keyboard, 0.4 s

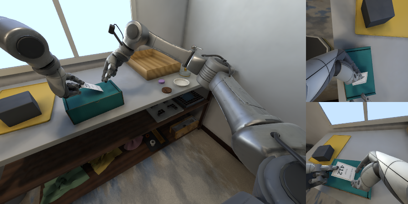R -213 256 489, -39 70 -60, -56 34 76, 14, tips 15 29 134, 16 72 135, 7 47 80, -11 43 71. L -298 259 439, 27 50 82, 33 -85 41, 0, tips 17 -43 134, 18 -55 135, 7 -49 68, -11 -46 60. Base. Head -22 38. Camera 392, 0 62 78, 100 0 0

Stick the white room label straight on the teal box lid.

R> a9 f9 s6 q1 L> a2 f19 k7 j9
